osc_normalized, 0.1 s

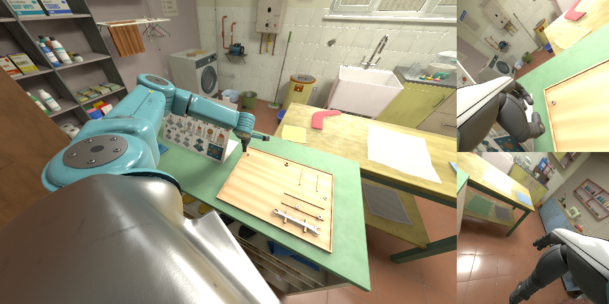R 371 -450 1142, 0 0 -100, 97 -24 0, 96, tips 15 -12 123, 21 106 124, 4 106 125. L 473 443 964, -1 0 -100, -69 -73 1, 10, tips 18 -29 106, 18 -65 108, 6 -43 74. Base. Head 53 45. Camera 89 65 1458, 43 57 -70, 80 -60 0

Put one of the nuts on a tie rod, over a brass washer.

[0.000, 0.000, 0.000, 0.000, 0.000, 0.000, -1.00, 0.000, 0.000, 0.000, 0.000, 0.000, 0.000, 0.000, 0.000, 0.000, 0.084, 0.033, -0.090, 0.002, 0.001, -0.067, 0.79, 0.000, 0.000, 0.000, 0.000, 0.000, 0.000, 0.000, 0.000, 0.000, 0.000, 0.000, 0.000, 0.000, 0.000]
